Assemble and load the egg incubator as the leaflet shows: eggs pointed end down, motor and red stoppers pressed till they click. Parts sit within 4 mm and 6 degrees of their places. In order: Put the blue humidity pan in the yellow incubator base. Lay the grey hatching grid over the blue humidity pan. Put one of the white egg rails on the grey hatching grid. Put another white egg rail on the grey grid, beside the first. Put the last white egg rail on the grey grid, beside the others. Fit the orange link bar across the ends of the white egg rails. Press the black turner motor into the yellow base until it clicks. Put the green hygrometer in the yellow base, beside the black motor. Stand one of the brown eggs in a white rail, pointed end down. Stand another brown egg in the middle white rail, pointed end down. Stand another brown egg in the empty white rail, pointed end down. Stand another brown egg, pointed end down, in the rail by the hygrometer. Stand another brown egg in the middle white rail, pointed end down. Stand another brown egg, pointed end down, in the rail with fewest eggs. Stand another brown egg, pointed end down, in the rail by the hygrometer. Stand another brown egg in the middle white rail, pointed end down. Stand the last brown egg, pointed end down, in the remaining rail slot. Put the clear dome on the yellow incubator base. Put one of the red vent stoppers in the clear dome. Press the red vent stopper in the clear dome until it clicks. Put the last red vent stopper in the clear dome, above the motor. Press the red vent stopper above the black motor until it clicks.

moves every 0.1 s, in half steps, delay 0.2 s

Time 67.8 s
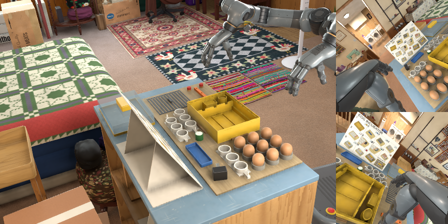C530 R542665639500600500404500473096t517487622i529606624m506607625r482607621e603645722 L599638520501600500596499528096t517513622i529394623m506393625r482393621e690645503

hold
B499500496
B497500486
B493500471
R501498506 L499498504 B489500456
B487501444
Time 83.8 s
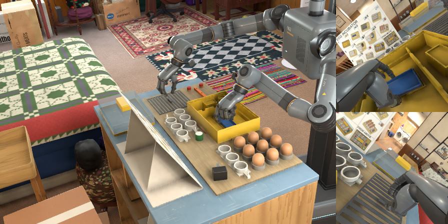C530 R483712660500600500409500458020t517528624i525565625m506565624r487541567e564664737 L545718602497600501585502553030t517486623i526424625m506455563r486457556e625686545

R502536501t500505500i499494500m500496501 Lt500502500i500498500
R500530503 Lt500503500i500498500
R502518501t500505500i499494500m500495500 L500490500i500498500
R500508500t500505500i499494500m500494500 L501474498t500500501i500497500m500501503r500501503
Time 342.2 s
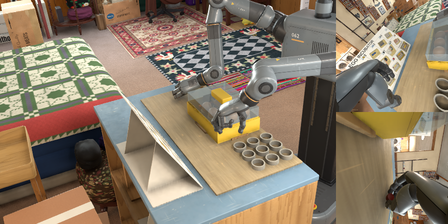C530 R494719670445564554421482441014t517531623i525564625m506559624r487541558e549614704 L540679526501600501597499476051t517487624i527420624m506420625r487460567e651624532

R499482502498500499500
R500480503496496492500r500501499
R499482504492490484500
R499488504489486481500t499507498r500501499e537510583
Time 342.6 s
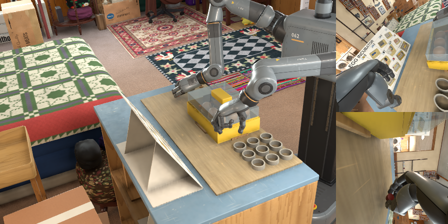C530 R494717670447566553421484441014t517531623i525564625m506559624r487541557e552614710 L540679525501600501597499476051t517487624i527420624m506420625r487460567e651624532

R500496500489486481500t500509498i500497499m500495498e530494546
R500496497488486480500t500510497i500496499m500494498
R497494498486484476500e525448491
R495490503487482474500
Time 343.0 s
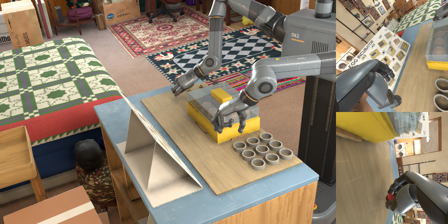C530 R494716670452578541426490434013t517531623i525564624m506559624r486542556e558612721 L540679526501600500597499476051t517487624i527420624m506420625r487460567e651624532

R497492508486482473500t500510497i500495498m500493497
R497492508484484472500
R496492505486484473500m500492497
R495492503486482473500i500495499
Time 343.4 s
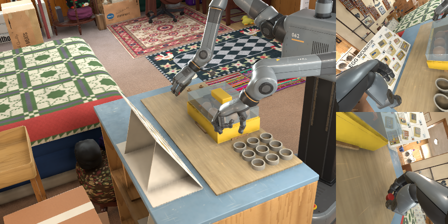C530 R494715670464590527434496425013t517532623i525563624m506559625r486542556e564604721 L540679526501600501597499476051t517487624i527420624m506420625r487460567e651624532

R495494506487484474500
R496496505487484474500
R498498503486484473500
R497496500486482473500
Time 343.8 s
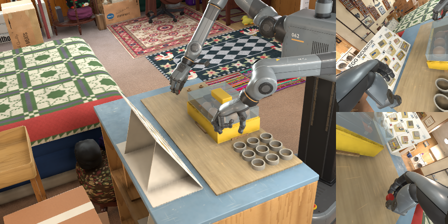C530 R494714671480597514443500418013t517531623i525563624m506558625r486542556e567610729 L540679526501600501597499476051t517487624i527420624m506420625r487460567e651624532

R496496499486482473500
R496496499487484477500
R497496500491490485500
hold
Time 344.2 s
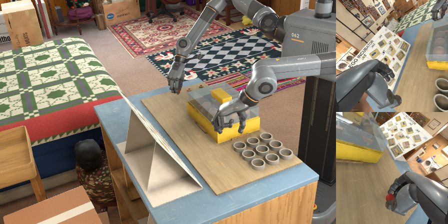C530 R494713670498600502455501411013t517531623i525563624m506558625r486542556e565617732 L540679526501600501597499476051t517487624i527420624m506420625r487460567e651624532

Rt500509498i500497499m500494497
Rt500507498m500495497
R502498497
R510486490502496501500i500498500m500495498
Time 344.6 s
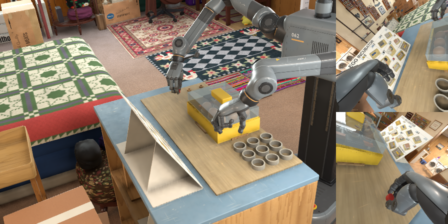C530 R494713670501600501456501410013t517531623i525563624m506558625r486542556e564617732 L540679526501600501597499476051t517487624i527420624m506420625r487460567e651624532

R522472479502494501500
R536452465500490500500
R550434453501486498500
R555428447501484498500
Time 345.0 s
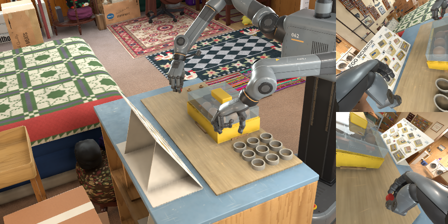C530 R498707666500600501460501408014t517531623i525564625m506559625r486542556e567614732 L540679526501600501597499476051t517487624i527420624m506420625r487460567e651624532

R556430445500482500500t501510498i500496499m500493497
R559436442498482499500
R562444437500484497500t501511497i500495498
R563458433501484498500
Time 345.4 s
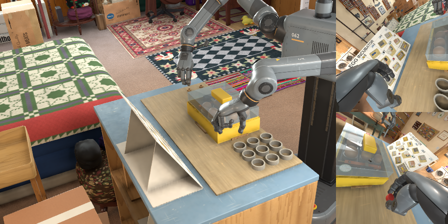C530 R510692654500600501472501404013t517531623i525563625m506558625r486542556e572608732 L540679526501600501597499476051t517487624i527420624m506420625r487460567e651624532

R565470431500484500500
R565482431498484499500t500509497i500497499
R562492437500484497500t500507498m500495497
R550496450500488500500
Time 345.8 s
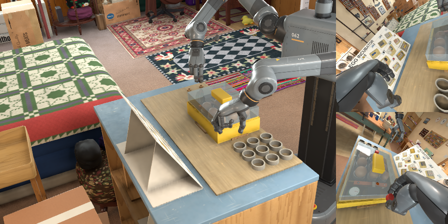C530 R524685639500600502483502401013t517531623i525563624m506558625r486542556e572606730 L540679525501600501597499476051t517487624i527420624m506420625r487460567e651624532

R533498465500494500500m500495498
R516498482498496499500
R505498494
hold
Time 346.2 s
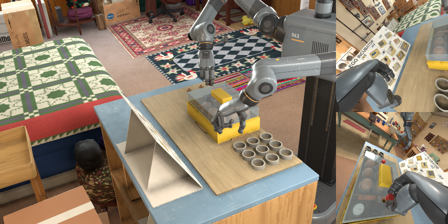C530 R532685631500600502490502401013t517531623i525563624m506559624r486542556e568608729 L540679525501600501597499476051t517487624i527420624m506420625r487460567e651624532

hold
hold
R500504500
R499508502
R499510502
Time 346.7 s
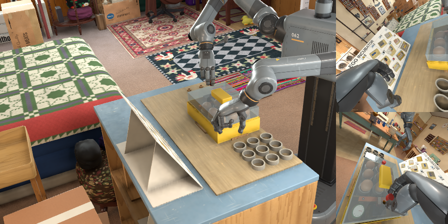C530 R532685631500600501490501401013t517531623i525563624m506558625r486542556e568608729 L540679526501600501597499476051t517487624i527420624m506420625r487460567e651624532

R499510502
R499510502
R499510502
R497510500499500502500
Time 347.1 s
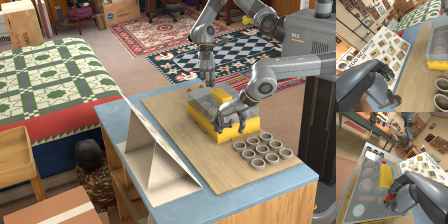C530 R531687631501600501490501401013t517531623i525563624m506558625r486542556e567609729 L540679526501600501597499476051t517487624i527420624m506420625r487460567e651624532

R497510500
R500510500
R500510500
R500510500
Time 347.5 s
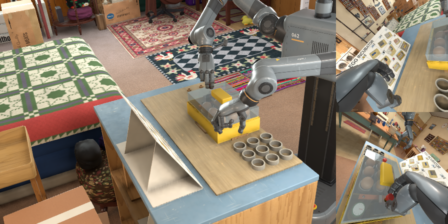C530 R531689631500600501490501401013t517531623i525563624m506558625r486542556e566610729 L540679526501600501597499476051t517487624i527420624m506420625r487460567e651624532

R500510500
R500510500
R500510500
R500510500
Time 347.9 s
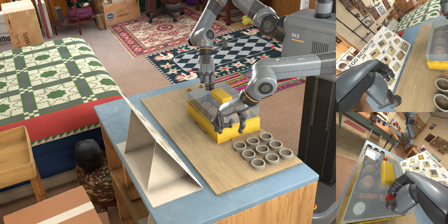C530 R531691631500600501490501401013t517531623i525563624m506558625r486542556e565611728 L540679526501600501597499476051t517487624i527420624m506420625r487460567e651624532

R500500500
Rt500509498m500494497
hold
hold
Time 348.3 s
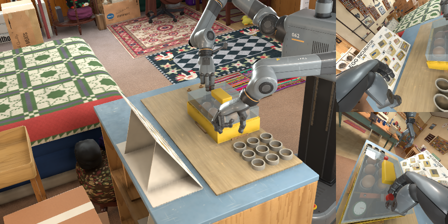C530 R531692631500600501490501401013t517531623i525563624m506558625r486542556e565611728 L540679526501600501597499476051t517487624i527420624m506420625r487460567e651624532

hold
hold
Rt500508498
Rt500504499i500499500m500498499
Rt500499500i500501500m500501500
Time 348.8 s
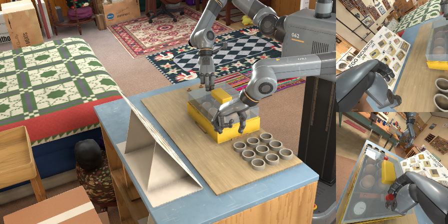C530 R531692631500600501490501401013t517531623i525563624m506558624r486542556e565611728 L540679526501600501597499476051t517487624i527420624m506420625r487460567e651624532

Rm500501500
Rt500498500i500502500m500501500
Rt500498500i500502500m500502500
Rt500496500i500504500m500504500
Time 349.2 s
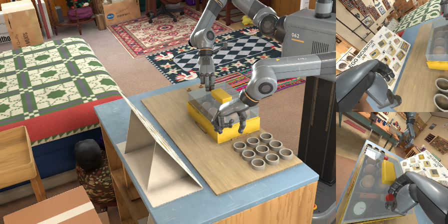C530 R531692631500600501490501401016t517530623i525565624m506560625r486542556e565611728 L540679526501600501597499476051t517487624i527420624m506420625r487460567e651624532

Rt500493500i501506500m500510500r500499504
Rt500492500i500504500r500497506
Rt500493500i500501500m500506500r500498508
Rm500503500
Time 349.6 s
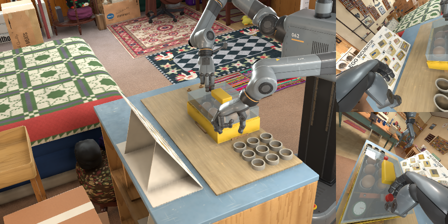C530 R531692631500600501490501401029t517524623i526570624m506568625r487541559e565611728 L540679526501600501597499476051t517487624i527420624m506420625r487460567e651624532

R500490500t500501500r500500504
R502478501t500503500r500500503
R499474507i500501500
R498476519m500499500
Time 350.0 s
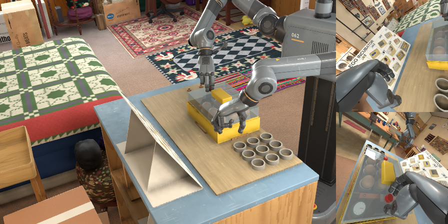C530 R531690631500600501490501401032t517522623i526569624m506571625r487540566e566610729 L540679526501600501597499476051t517487624i527420624m506420625r487460567e651624532

R494484526
R494494526
R496498518
hold
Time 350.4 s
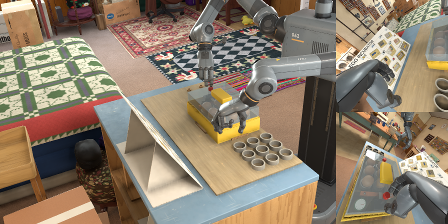C530 R530686636500600501490501401030t517523623i526570624m506570625r487540567e571606730 L540679526501600501597499476051t517487624i527420624m506420625r487460567e651624532

R499500502
hold
hold
R502504501
R503508500
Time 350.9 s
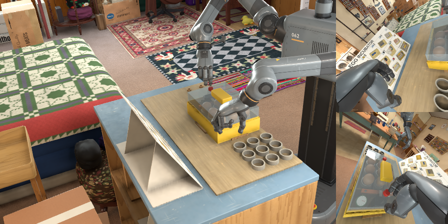C530 R530686637500600501490501401030t517523623i526570624m506570625r487540567e572605730 L540679526501600501597499476051t517487624i527420624m506420625r487460567e651624532

R501508498
R500508500
R500510500
R502510501
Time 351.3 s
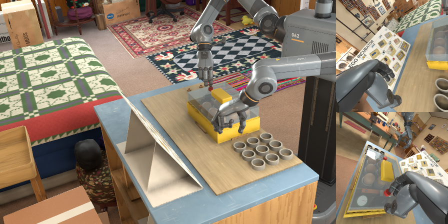C530 R530688637500600501490501401030t517523623i526570624m506570625r487540567e571606730 L540679526501600501597499476051t517487624i527420624m506420625r487460567e651624532

R500508500
R500510500i500500501
hold
R500500500500500500500
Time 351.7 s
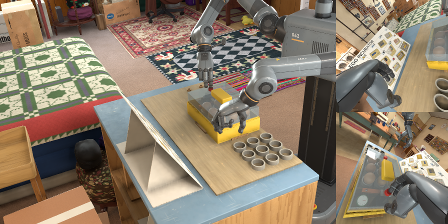C530 R530689636500600500490500401029t517523623i526569624m506570625r487540567e571607730 L540679526501600501597499476051t517487624i527420624m506420625r487460567e651624532

R499502502i500502501
R499502502
hold
Ri500502500
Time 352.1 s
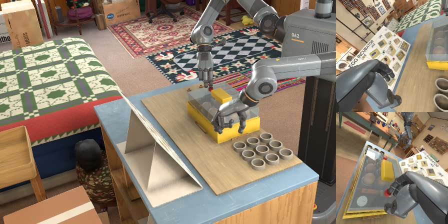C530 R530689636500600500490500401030t517523623i526569625m506570625r487540567e571606730 L540679526501600501597499476051t517487624i527420624m506420625r487460567e651624532

hold
R500500503t500498500i500505500m500502500
R500486503t500492500i501511500m500508500
R499468504t500488500i502517500m500513500
R493454522i501510500
R485448544i500503500m500506500
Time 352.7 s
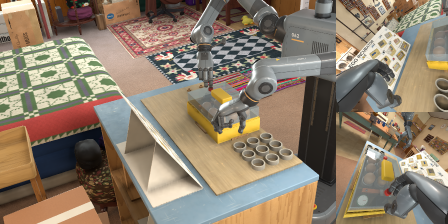C530 R530687637500600500490500401039t517519623i526577625m506574625r487540567e573605730 L540679526501600501597499476051t517487624i527420624m506420625r487460567e651624532

R476452565501500498500
R469456580
R467462586
R469464580
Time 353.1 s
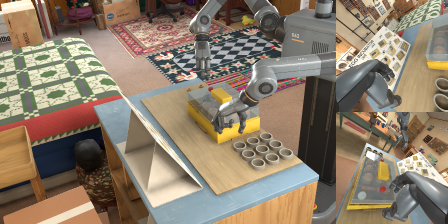C530 R526676648500600501490501401055t517511623i527583625m506583625r487540567e584600733 L540679525501600501597499476051t517487624i527420624m506420625r487460567e651624532

R477472564
R485482542
R492490519
R497496508
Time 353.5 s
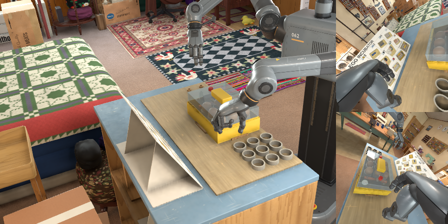C530 R520670663500600500490501401055t517511623i527583625m506583625r487540567e590599734 L540679526501600501597499476051t517487624i527420624m506420625r487460567e651624532

hold
hold
hold
hold
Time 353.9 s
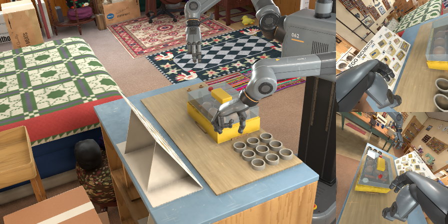C530 R520669665501600501490501401055t517511623i527583625m506583625r487540567e590599734 L540679526501600501597499476051t517487624i527420624m506420625r487460567e651624532

hold
hold
hold
hold
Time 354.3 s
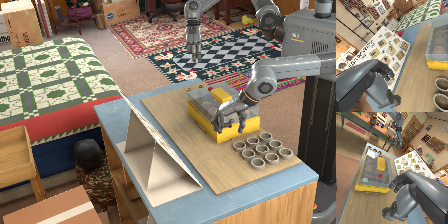C530 R520669665501600501490501401055t517511623i527583625m506583625r487540567e590599734 L540679526501600501597499476051t517487624i527420624m506420625r487460567e651624532

hold
hold
hold
hold
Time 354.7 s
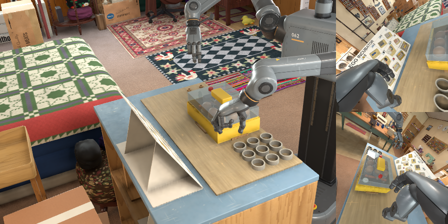C530 R520669665501600501490501401055t517511623i527583625m506583625r487540567e590599734 L540679526501600501597499476051t517487624i527420624m506420625r487460567e651624532

done
